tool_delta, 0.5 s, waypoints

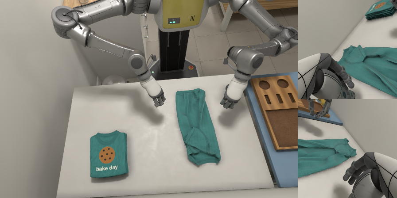R -25 805 407, 1 100 0, 57 0 -82, 41, tips 14 22 134, 25 79 135, 7 79 135, -11 80 132. L 309 810 375, 0 100 0, 42 0 91, 4, tips 17 -40 134, 24 -60 135, 7 -60 135, -11 -61 131. Base. Camera 938, -7 89 44, 100 8 0

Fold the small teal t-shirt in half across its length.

R525505505500501502499t500500500i500500500m500500500r500500500 L520510505500502497525t498513500i500486501m500486501r500487500 B500500500
